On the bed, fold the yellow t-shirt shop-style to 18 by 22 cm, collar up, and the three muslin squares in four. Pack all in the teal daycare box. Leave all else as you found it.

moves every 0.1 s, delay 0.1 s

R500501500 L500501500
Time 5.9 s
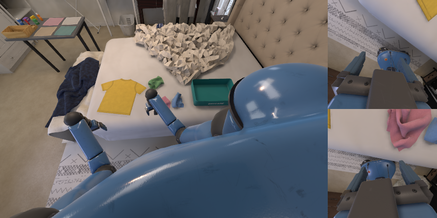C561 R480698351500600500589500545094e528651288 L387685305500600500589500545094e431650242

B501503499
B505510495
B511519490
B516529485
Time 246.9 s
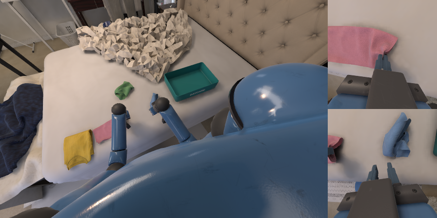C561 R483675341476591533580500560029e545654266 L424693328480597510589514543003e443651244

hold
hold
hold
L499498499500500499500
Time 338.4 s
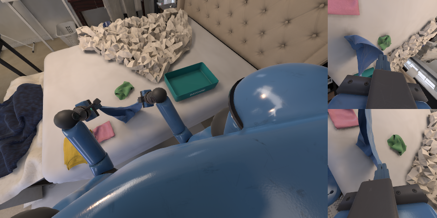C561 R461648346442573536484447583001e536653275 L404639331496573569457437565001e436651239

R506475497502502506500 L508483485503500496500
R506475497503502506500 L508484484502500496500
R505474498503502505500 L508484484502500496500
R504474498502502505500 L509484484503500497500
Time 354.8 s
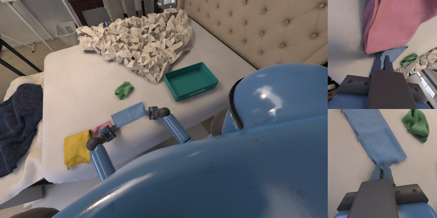C561 R464697347437569535494450587012e547653262 L410697318508575566447448566012e450653213

R507499491 L503500489
R508499490 L504500487
R508498491500500500503 L504499488500500500503
R508497492 L503497489
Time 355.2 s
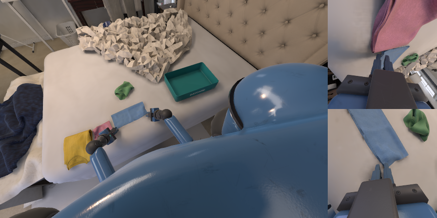C561 R467696344437569535494450587012e549653258 L411697313508575566447448566012e453653210

R507495493500500500504 L502495491500500500504
R506492494 L501492491
R506490495 L501490492
R504488496 L501488494
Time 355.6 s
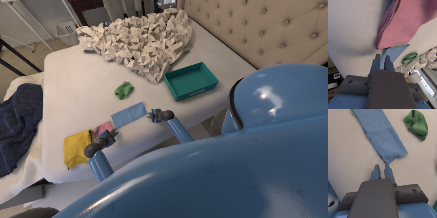C561 R470693341437569535494450587016e552652254 L412693309508575566447448566016e456652207

R503488497500500500503 L500488496500500500503
R502492498 L500491497
R501495500 L500495499
R500498500 L500499500
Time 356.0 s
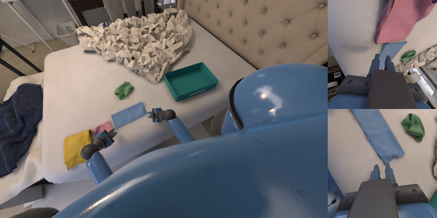C561 R471688339437569535494450587019e553652253 L412688307508575566447447566019e457652206

L500500500
R500501500
hold
hold
R501500501 L500500502499502501500
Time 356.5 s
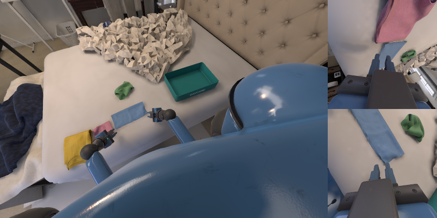C561 R471688340437569535494450587019e553652253 L412688307508575566447448566019e457652206

R503499502 L501499504498504502500
R506498503500501501500 L503497507497506504500
R508496504499501501503 L505496509496509505503
R509495505499500501500 L506495511496511506500
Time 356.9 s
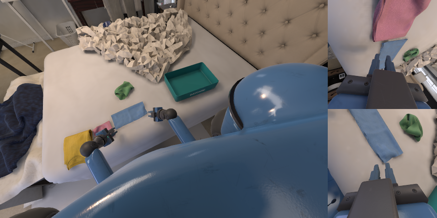C561 R473687340437569536495450587019e553651252 L413687309509578562454448572019e455652208

R510495505499500502504 L506495512495512506504
R510495505499501502500 L507495513494512507500
R510494506499501501506 L507495513495512507500
R511495507499501501500 L508496513495512507500
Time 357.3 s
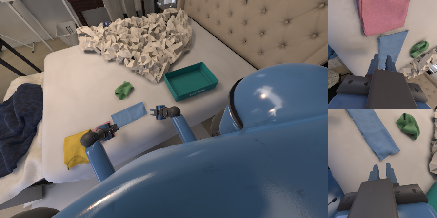C561 R478684343436568535497452588025e551651251 L416684315512583554473450582023e449653214

R510495507499501501500 L509496513495512506503
R510495506499501501500 L509497513494513506500
R510495506499501501503 L509498513494513507500
R509496507499501501500 L511498514495512507500
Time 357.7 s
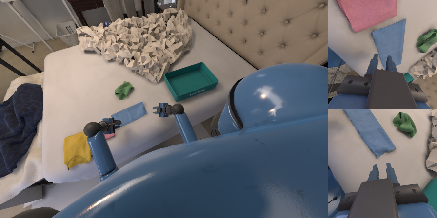C561 R482681346435567535499453588028e549652251 L420682320512589545495456589026e445654223

R509496507 L512499514495512506503
R509496507499501501500 L511500514495512506500
R510496507 L512501514495512507500
R509496508499501501500 L513501514495512507500
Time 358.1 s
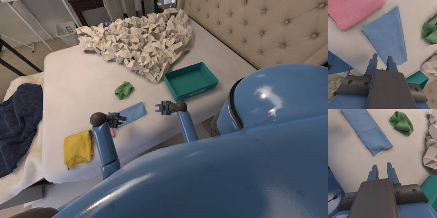C561 R486678349434567535501454589028e547652252 L425681326510593536515463592029e442653232

R509496508 L513501514494512507500
R510496508499500501500 L514502515494513507500
R510496508499500501503 L515502516495513507504
R509497509500501501500 L515502516495512507500
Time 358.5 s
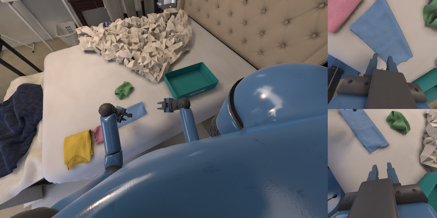C561 R491676352434566534502456590028e545652254 L431682333506596526537474589029e441651242

R509497509500501501500 L515502517495512506505
R509497508499501501500 L516502517495512506500
R509497508 L516502517494512507500
R509497508499501501500 L516503517495512507500
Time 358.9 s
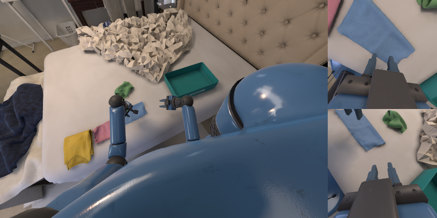C561 R495674356433566535504456590031e543653257 L438682340500598517555485582034e443648252

R509497508 L516503517495512507500
R508497508 L516503516495512506500
R507497507499501500500 L516503516495512506504
R506497506 L515504516495512506500
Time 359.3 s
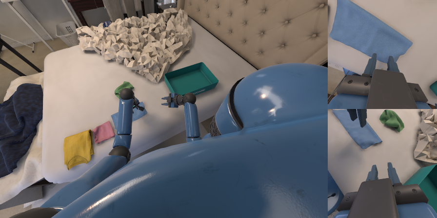C561 R498672359433566535505457590031e542653261 L445683348492599510570498572034e446644262

R505498506499501501500 L515505516495512506500
R505498506499502501500 L515510515495511506500
R504498505 L514516515496511506500
R503499504500501501500 L513520513496510506500
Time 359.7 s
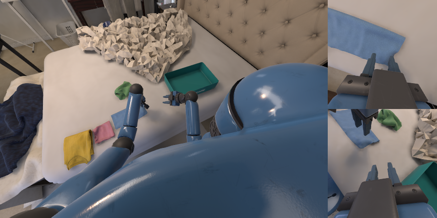C561 R501671362433565535508459591031e542654263 L452687354484599504581511558038e451638272

R502499503500502501500 L512521511497509505500
R502500502 L508517508498506503500
R501500501 L505511505499504502500
L502505503
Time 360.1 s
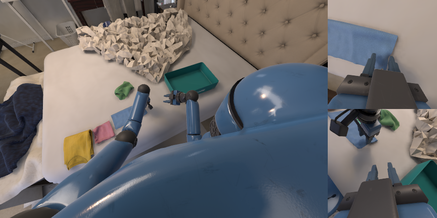C561 R502670363433565536510459591031e542654264 L456694359478597502586519547038e455632279

hold
R500501500 L500501500
hold
L500502500
L500506500
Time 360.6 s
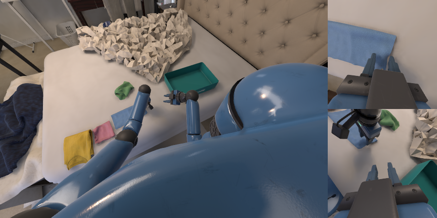C561 R502670363433565536510459591031e542654265 L457695359477597502587519546038e456632279

L499510500
L499511500
L499511499
L499507500
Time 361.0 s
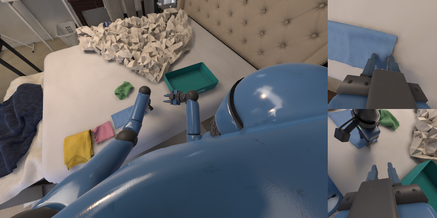C561 R502670363433565536510459591031e542654265 L456698359477597502586519546038e456632280

hold
L500502500
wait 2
L500503500
L499504500
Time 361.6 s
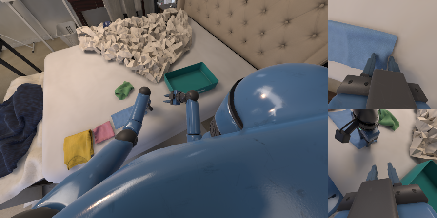C561 R502670363433565536510459591031e542654265 L456699359477597502587519546038e456632280

hold
L499505500
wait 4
L499504500
hold
hold
L499504500499500501493
